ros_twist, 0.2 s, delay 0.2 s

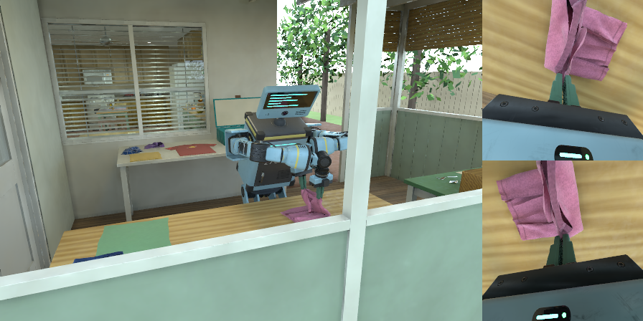R 484 48 931, -15 6 -99, -10 99 8, 4. L 345 35 937, 13 10 -99, 10 -99 -8, 4. Base. Camera 1791 -833 1547, -91 32 -26, 34 94 -2

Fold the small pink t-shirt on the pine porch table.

right_twist: {linear: {x: 0.005, y: -0.076, z: -0.052}, angular: {x: 0.18, y: 0.01, z: 0.00}}
right_gripper: {position: 0.000}
left_twist: {linear: {x: 0.006, y: -0.076, z: -0.053}, angular: {x: 0.18, y: 0.02, z: 0.05}}
left_gripper: {position: 0.000}
cmd_vel: {linear: {x: 0.000, y: 0.000}, angular: {z: 0.00}}
